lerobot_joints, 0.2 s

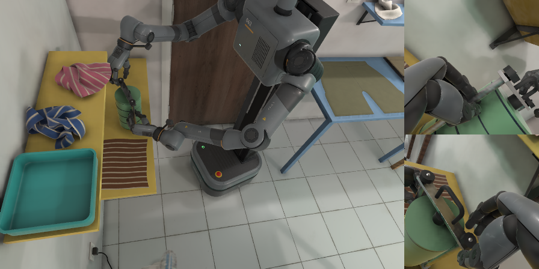R joints 24 33 -14 105 42 -76 0, 625 -207 232, 4 2 -100, 86 50 5, 35, tips 17 21 123, 26 73 125, 6 72 124, -13 40 66. L joints 42 29 -77 73 66 28 79, 617 -77 148, 2 -100 1, -100 -2 0, 0, tips 17 -41 123, 24 -52 124, 6 -50 124, -13 -54 121. Torso joints 717. Base. Camera 768 619 1026, -36 -45 -82, -88 45 14
{"right_j1.pos": 24.2, "right_j2.pos": 33.4, "right_j3.pos": -14.3, "right_j4.pos": 105.2, "right_j5.pos": 42.2, "right_j6.pos": -76.2, "right_j7.pos": -0.1, "right_grip.pos": 37, "right_thumb_x.pos": 16.7, "right_thumb_y.pos": 20.6, "right_thumb_z.pos": 123.5, "right_index_x.pos": 25.9, "right_index_y.pos": 72.9, "right_index_z.pos": 124.5, "right_middle_x.pos": 5.6, "right_middle_y.pos": 72.1, "right_middle_z.pos": 124.1, "right_ring_x.pos": -13.1, "right_ring_y.pos": 40.0, "right_ring_z.pos": 66.4, "left_j1.pos": 41.8, "left_j2.pos": 29.0, "left_j3.pos": -76.9, "left_j4.pos": 72.9, "left_j5.pos": 65.9, "left_j6.pos": 28.0, "left_j7.pos": 79.4, "left_grip.pos": 0, "left_thumb_x.pos": 17.0, "left_thumb_y.pos": -41.1, "left_thumb_z.pos": 123.0, "left_index_x.pos": 24.0, "left_index_y.pos": -52.5, "left_index_z.pos": 124.3, "left_middle_x.pos": 5.6, "left_middle_y.pos": -50.2, "left_middle_z.pos": 123.7, "left_ring_x.pos": -13.2, "left_ring_y.pos": -54.3, "left_ring_z.pos": 120.8, "t1.pos": 717.5, "forward.pos": 0.0, "left.pos": 0.0, "turn_left.pos": 0.0}

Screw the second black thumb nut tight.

{"right_j1.pos": 25.1, "right_j2.pos": 34.6, "right_j3.pos": -13.6, "right_j4.pos": 103.8, "right_j5.pos": 48.2, "right_j6.pos": -76.3, "right_j7.pos": -7.1, "right_grip.pos": 37, "right_thumb_x.pos": 16.6, "right_thumb_y.pos": 21.1, "right_thumb_z.pos": 123.3, "right_index_x.pos": 26.3, "right_index_y.pos": 72.8, "right_index_z.pos": 125.0, "right_middle_x.pos": 5.6, "right_middle_y.pos": 72.2, "right_middle_z.pos": 124.0, "right_ring_x.pos": -13.3, "right_ring_y.pos": 40.2, "right_ring_z.pos": 65.7, "left_j1.pos": 41.5, "left_j2.pos": 29.3, "left_j3.pos": -76.7, "left_j4.pos": 73.4, "left_j5.pos": 66.0, "left_j6.pos": 27.9, "left_j7.pos": 79.1, "left_grip.pos": 0, "left_thumb_x.pos": 22.2, "left_thumb_y.pos": -64.6, "left_thumb_z.pos": 112.1, "left_index_x.pos": 22.0, "left_index_y.pos": -33.6, "left_index_z.pos": 115.1, "left_middle_x.pos": 5.6, "left_middle_y.pos": -52.6, "left_middle_z.pos": 124.8, "left_ring_x.pos": -13.3, "left_ring_y.pos": -49.1, "left_ring_z.pos": 117.9, "t1.pos": 717.5, "forward.pos": 0.0, "left.pos": 0.0, "turn_left.pos": 0.0}
